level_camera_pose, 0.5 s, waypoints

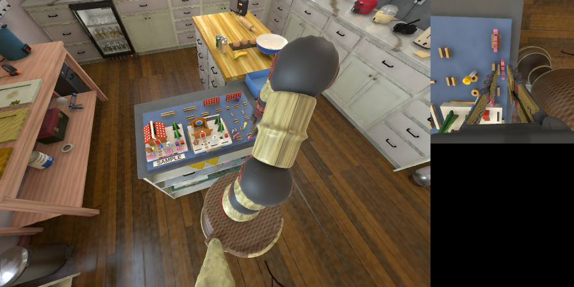R 244 749 517, 1 100 -1, 37 -1 -93, 23. Base. Camera 836, 0 87 50, 100 0 0
R561687379501600499537499407023 B500500500

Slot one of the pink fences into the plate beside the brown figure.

R561692379501600499537499407023
